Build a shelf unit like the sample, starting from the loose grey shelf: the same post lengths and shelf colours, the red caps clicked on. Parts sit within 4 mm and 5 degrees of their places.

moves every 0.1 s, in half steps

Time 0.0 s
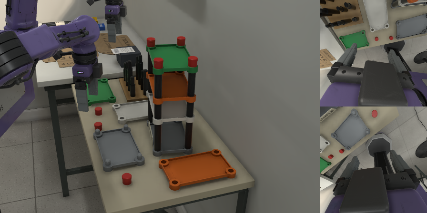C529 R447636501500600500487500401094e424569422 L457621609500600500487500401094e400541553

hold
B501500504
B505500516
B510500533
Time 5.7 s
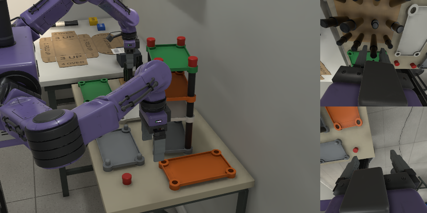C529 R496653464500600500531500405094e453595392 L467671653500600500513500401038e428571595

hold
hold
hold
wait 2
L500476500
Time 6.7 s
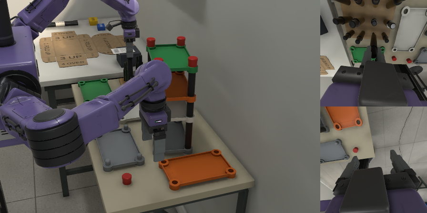C529 R496653464500600500531500405094e453595392 L468655652500600500513500401017e425565591

L514376458
L522388435e477458439
L528402414
L532418396
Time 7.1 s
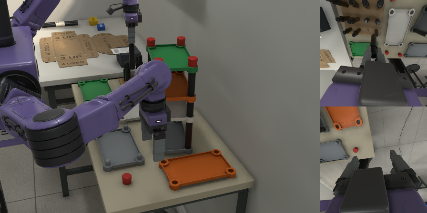C529 R496653464500600500531500405094e453595392 L471638643500600500513500401017e420557581

L534432384
L532450376
L531462369e470476431
L526474364e459472449
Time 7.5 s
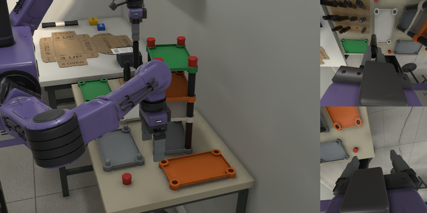C529 R496653464500600500531500405094e453595392 L477627620500600501513501401017e416552568

L522480362e451470468
L516488361e449470480
L510494359e449474488
L506502359e454476495
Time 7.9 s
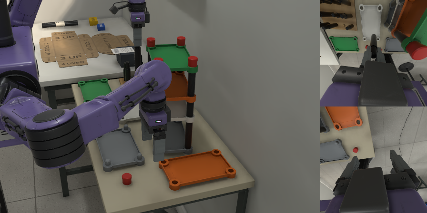C529 R496653464500600500531500405094e453595392 L480625596500600501513501401017e408547562

L500508358e459480502
L496512359e464484507
L490516360e471488511
L484520361e477490514
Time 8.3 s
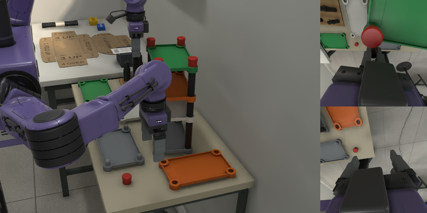C529 R496653464500600500531500405094e453595392 L479627575500600501513501401017e401544562

L479524362e486494518
L473528365e494496519
L468532368e503500519
L464536369e511504516
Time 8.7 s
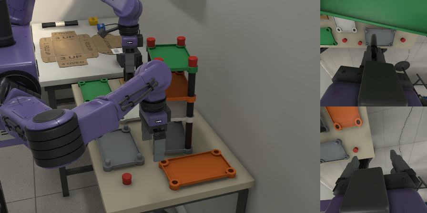C529 R496652464500600500531500405094e453595392 L475631552500600501513501401017e399543565

L461540373e520508514
L456546376e529512509
L454552379e536516505
L449558382e545520498
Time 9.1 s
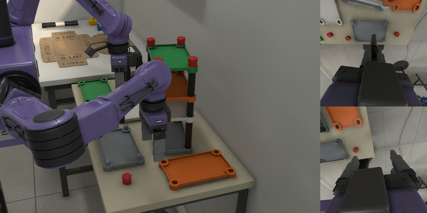C529 R496653464500600500531500405094e453595392 L468639530500600501513501401017e403545566

L448564388e551524489
L451574401e554528482
L457580417e552532473
L468572443e547532478
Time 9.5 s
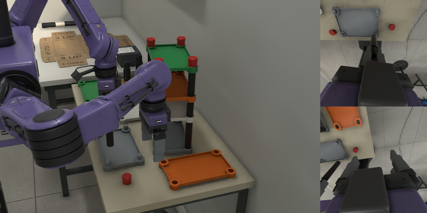C529 R496653464500600500531500405094e453595392 L459653511500600501513501401017e412549563

L480558466e539528489
L490536486e527520499
Le514510503
hold
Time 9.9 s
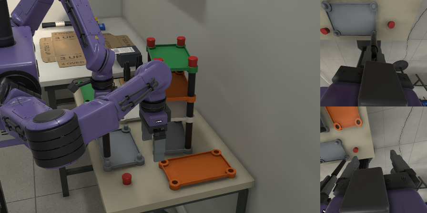C529 R496653464500600500531500405094e453595392 L457659508500600500513500401017e417553561

hold
hold
L502514502
L501530504
L499542504
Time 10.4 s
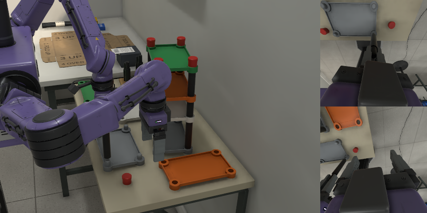C529 R496652464500600500531500405094e453595392 L457661508500600500513500401017e418554561

L500542502
L500538500
L500532500
hold
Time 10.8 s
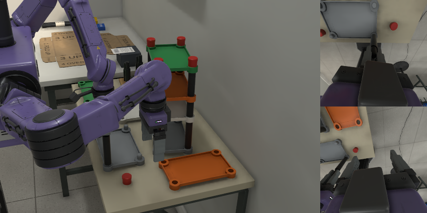C529 R496653464500600500531500405094e453595392 L457668508500600500513500401017e421556558

hold
L498504502
hold
hold
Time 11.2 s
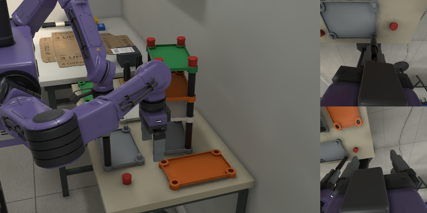C529 R496653464500600500531500405094e453595392 L457669508500600500513500401017e421556558

L500504500500500502521
hold
L500502500
hold
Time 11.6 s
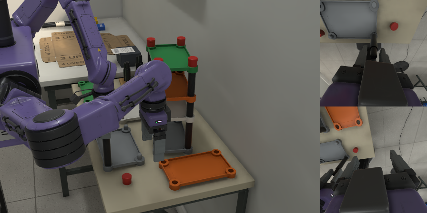C529 R496653464500600500531500405094e453595392 L457669508500600500513500401038e421557558

L498496502
L500474502
L501446504
L504412511500500498500
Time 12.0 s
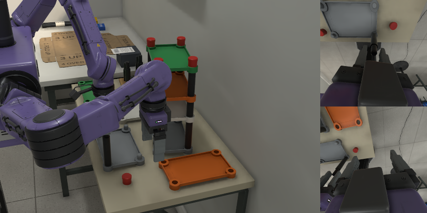C529 R496653464500600500531500405094e453595392 L457665509500600500513500401038e420555559

L506390522
L511378539500500498500e451464566
L516376554500500498500e451470574
L523382572500500498500
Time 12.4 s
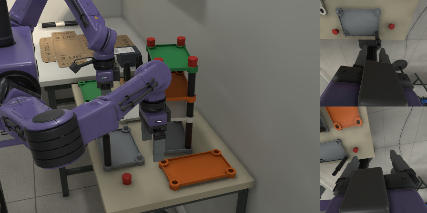C529 R496652464500600500531500405094e453595392 L460643515501600500513499401038e411549570

L527390582500500498500
L529400593501500496500
L532408602e464500581
L534418610503500496500e473512587
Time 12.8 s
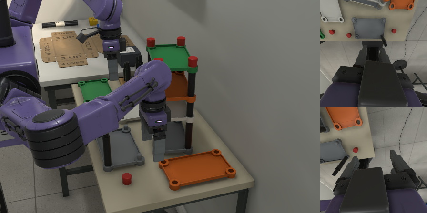C529 R496652464500600500531500405094e453595392 L465625531504600499513499401038e403546583

L539428617503500496500e478518583
L540438624503500494500e474518570
L541444626503500494500e474516562
L541452628503498494500e477518557
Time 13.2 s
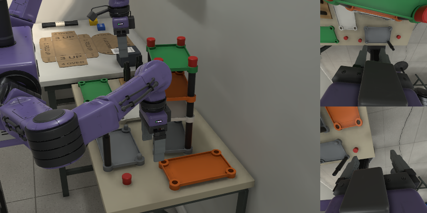C529 R496652464500600500531500405094e453595392 L471615552507600500513499401038e398549596

L543458630503498494500
L544468634501500494500
L543476636501500494500
L543484636503500494500e497530546
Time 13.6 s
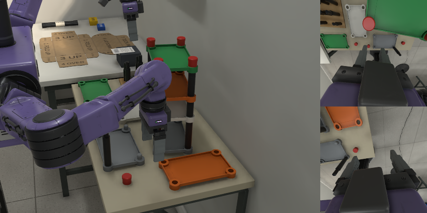C529 R496653464500600500531500405094e453595392 L478609572510600500513499401038e395553605

L543492636503500494500e502532543
L543500636503500494500e506536542
L543508636503500494500e509536538
L544518634501498494500e513538537
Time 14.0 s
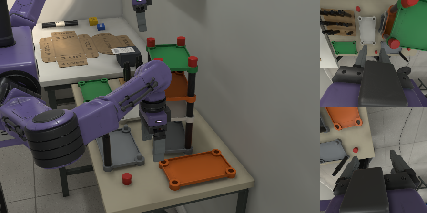C529 R496653464500600500531500405094e453595392 L485608595513599501513499401038e396559613

L544526634501498494500
L542538632503500494500
L541548628503500494500
L540562622503500493500
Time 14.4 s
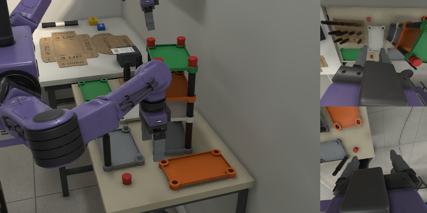C529 R496653464500600500531500405094e453595392 L493615620516599501513499401038e400566618

L537572617
L535588606503500494500
L531600595501500494500
L526614580
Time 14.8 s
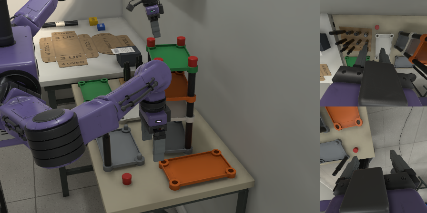C529 R496652464500600500531500405094e453595392 L498628636518598502513499401038e405574622

L522622567
L515626548503500496500e521558518
L512620533e515554517
L507600518
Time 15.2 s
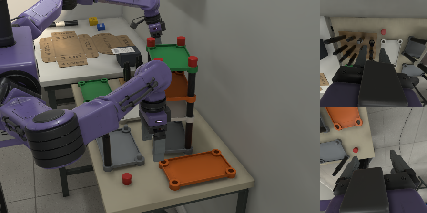C529 R496653464500600500531500405094e453595392 L501651646520598502513500401038e409584625

L504574509
L502542502
L500520500
hold
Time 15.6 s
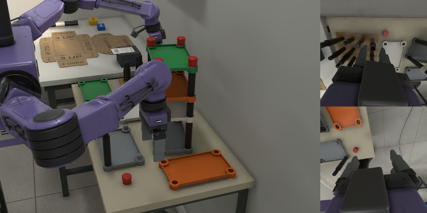C529 R496653464500600500531500405094e453595392 L502659647521598503513500401038e411588626

hold
hold
L500516500
L500534500
L500548500
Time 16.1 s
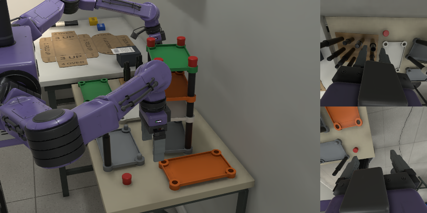C529 R496652464500600500531500405094e453595392 L502661647520598503513500401038e411589626

L500550500
L500546500
L500538500
L500524500
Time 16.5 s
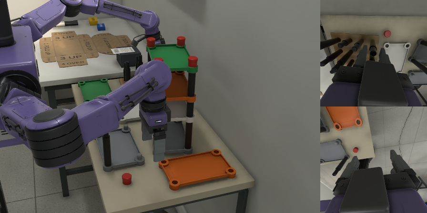C529 R496652464500600500531500405094e453595392 L502669647521598503513500401038e412592626

hold
hold
L500500500500498500462
hold
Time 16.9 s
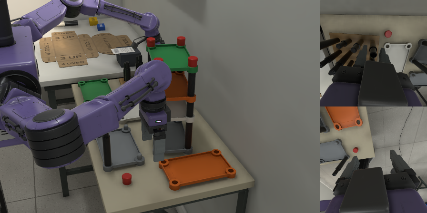C529 R496652464500600500531500405094e453595392 L502671647520598503513500401030e413592626

L500498500
hold
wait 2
L500476500
L498450500
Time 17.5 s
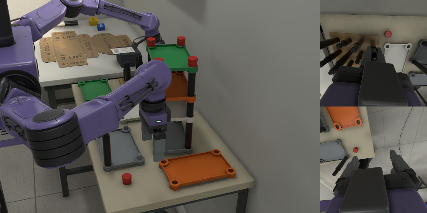C529 R496653464500600500531500405094e453595392 L502670647520598503514500401017e412592626

L493418493e477470502
L485400481
L474392463500498500500
L463394446500496500500
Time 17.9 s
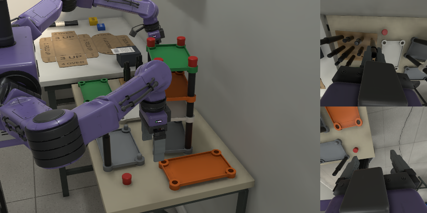C529 R496653464500600500531500405094e453595392 L500657645521598503514500401017e407585626

L453406426500492502500
L447418413500492502500e439446499
L444432400500490502500
L443444394498490502500
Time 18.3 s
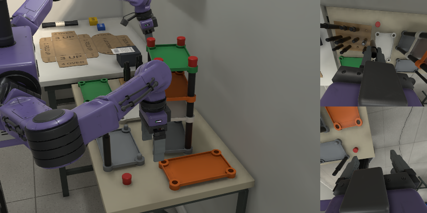C529 R496652464500600500531500405094e453595392 L492639630521598505519500402017e397575626

L444456388498490502500
L447466382500490502500
L452474377500490502500e473456472
L457480374500490502500e484456468
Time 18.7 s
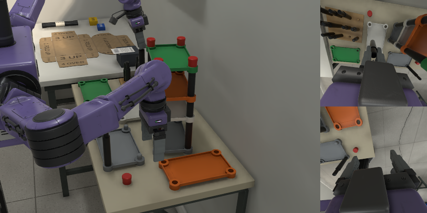C529 R496653464500600500531500405094e453595392 L483632611521598506525500403017e390566622

L461486371498488502500e495456462
L466492369500488502500e505454454
L472500369500488502500
L479504366500488500500
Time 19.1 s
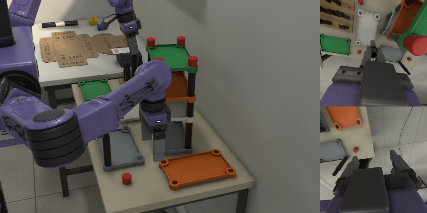C529 R496653464500600500531500405094e453595392 L477630589520598507532501405017e390559615

L487510365498488500500
L493514366498490500500e542462427
L499518367498490502500e551470422
L504524369498490502500e556476417
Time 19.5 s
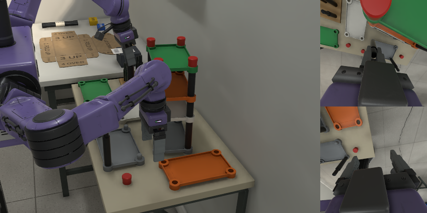C529 R496652464500600500531500405094e453595392 L475632569519598509537501407017e396551602

L511530368498488500500e560484408
L515534368498490500500e563492404
L518540371498490500500e566500400
L524546374498490500500e566510398
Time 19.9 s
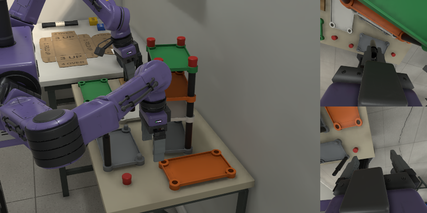C529 R496653464500600500531500405094e453595392 L477637546518598510544501410017e407549585

L529556381498490500500e568522399
L532564386498492500500e566532400
L529574402498492500500e562540410
L525578419e553542423
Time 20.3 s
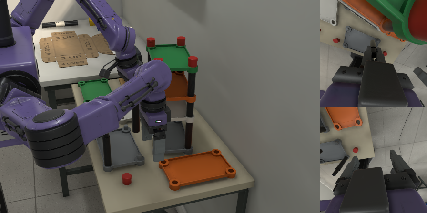C529 R496653464500600500531500405094e453595392 L482648524517598511549501413017e418554568

L516572448e541538445
L509556471498498498500e529528465
L504534489
L501516496
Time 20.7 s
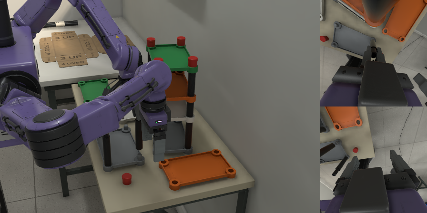C529 R496652464500600500531500405094e453595392 L485658517518598511551500414017e424559560

L500504498500500500500
hold
L500500500
L500504500
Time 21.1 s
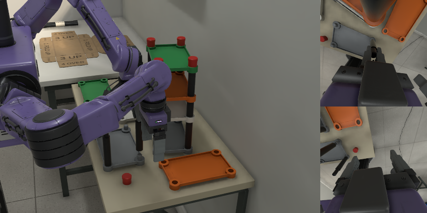C529 R496653464500600500531500405094e453595392 L485659517518598511551500414017e424559560

L500516500
L498530500e516516503
L498540500e523522508
L500542500e523524506
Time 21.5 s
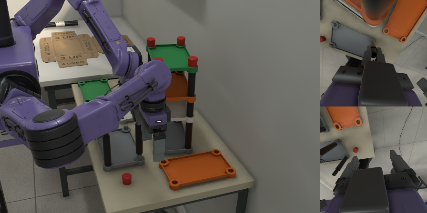C529 R496653464500600500531500405094e453595392 L485663517518598511551500414017e427561560

L500538502
L500532500
L498520500
hold
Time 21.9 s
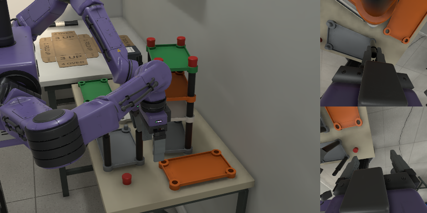C529 R496653464500600500531500405094e453595392 L485669517518598511551500414017e429564560

hold
hold
hold
hold
hold
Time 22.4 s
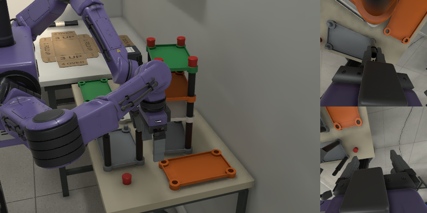C529 R496652464500600500531500405094e453595392 L485669517518598511551500414017e429564560

L500504500500500500521
hold
hold
hold
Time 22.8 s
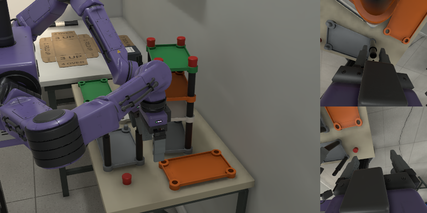C529 R496653464500600500531500405094e453595392 L485669517518598511551500414038e429564559

L500494502
L500474502
L500448502
L501414506e474468532
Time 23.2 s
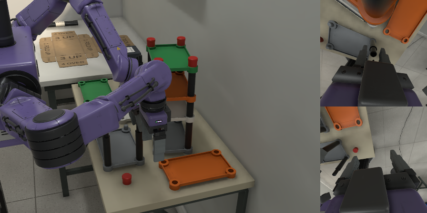C529 R496653464500600500531500405094e453595392 L485666517518598511551500414038e428562560

L500388512
L500372522500500502500
L498368532
L498370544500502502500e455464557
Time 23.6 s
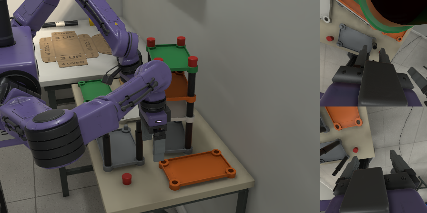C529 R496653464500600500531500405094e453595392 L485648520518598511551500414038e421555568

L497374557500502502500e454470562
L497382571499502504500e455478567
L497392583499502504500e455482565
L496404597499502504500e456488569
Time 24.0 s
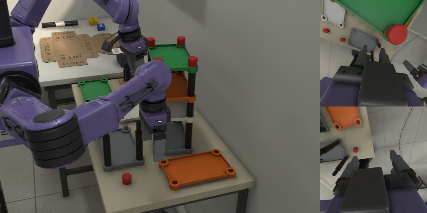C529 R496653464500600500531500405094e453595392 L484624531517598509550500413038e412551579

L496416607499502506500
L496430619499502506500
L496444628499502506500
L495460633499504506500e463514576
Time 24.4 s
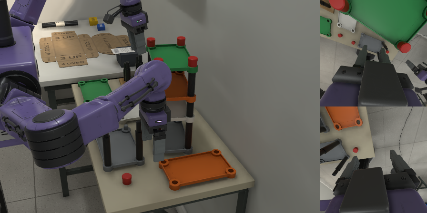C529 R496653464500600500531500405094e453595392 L483611551514599508548500412038e405550591

L494472637499504506500e467520577
L494484639499504506500e469526576
L496494642499502506500e471528570
L496504640499502506500e473532566
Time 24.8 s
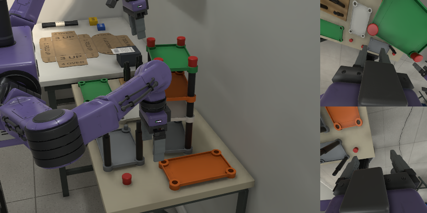C529 R496652464500600500531500405094e453595392 L482607574511599506546500411038e399554604

L496512640499502506500e476536563
L494520639499504504500
L494526637499504504500
L495532635499504504500
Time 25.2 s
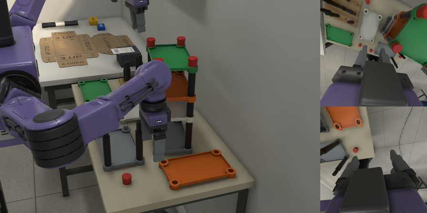C529 R496653464500600500531500405094e453595392 L482610598509599504544500410038e395560615

L495536633499502506500e491544545
L496542631499502506500e496548544
L496548631499502506500
L496554629499504504500
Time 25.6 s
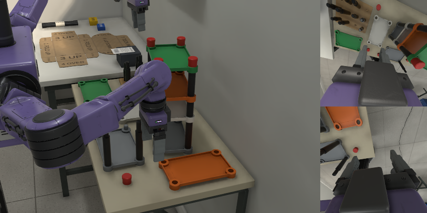C529 R496653464500600500531500405094e453595392 L481616621506600503543500410038e394568622

L494558627499504504500
L495562623499502504500
L496566619499502504500e516550525
L497574615499502504500
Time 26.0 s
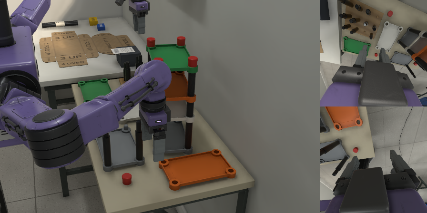C529 R496652464500600500531500405094e453595392 L480627643503600501541500409038e396576627

L495580611
L496588607500502502500
L498594599500502502500
L498600585500502502500
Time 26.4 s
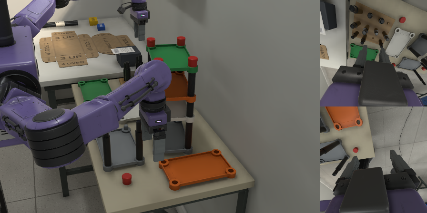C529 R496652464500600500531500405094e453595392 L479642662501600500540500408038e401585630

L500600567500502502500
L500586545
L501566525
L502538509
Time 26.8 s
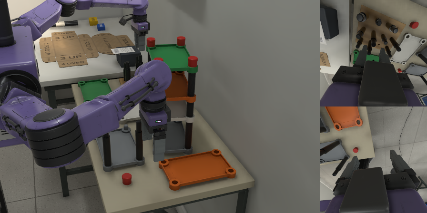C529 R496653464500600500531500405094e453595392 L479656671500600499539500408038e406593630

hold
hold
hold
hold
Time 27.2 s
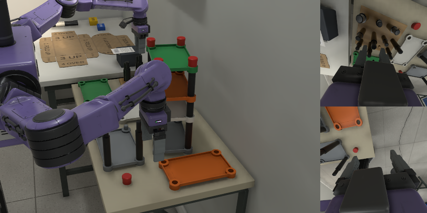C529 R496653464500600500531500405094e453595392 L479659671500600500539500408038e406594630

L500516500e497512504
L500532498
L500544498
L500546498
